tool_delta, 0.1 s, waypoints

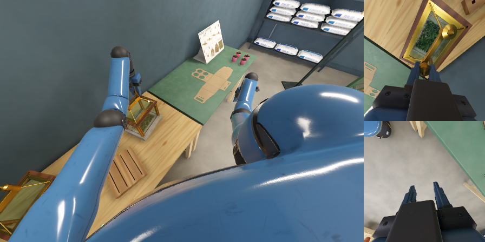R 420 712 615, 0 100 0, -28 0 96, 46. L -269 524 533, 0 100 0, -99 0 11, 26. Base. Camera 816, 0 84 54, 100 0 0

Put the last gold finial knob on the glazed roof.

R500500500500500500500 L500500507500500500474 B500500499
